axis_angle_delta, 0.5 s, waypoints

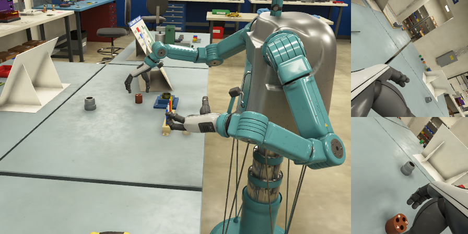R 604 -277 67, 0 0 -100, 98 17 0, 69, tips 15 4 124, 21 88 126, 4 89 125. L 332 354 249, 36 -93 5, -87 -32 38, 96, tips 15 12 123, 21 -106 124, 4 -106 125. Base. Camera 292 1247 619, 8 -91 -41, -100 -9 2

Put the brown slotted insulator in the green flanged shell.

right position: 0.0 0.0 -2.5; rotation: -0.18 -0.98 -0.12 0.3; gripper: 4.9; thumb: 0.0 1.2 0.0; index: 0.0 -1.1 0.0; middle: 0.0 -1.2 0.0
left position: 0.0 0.0 0.0
base: 0.0 0.0 0.0
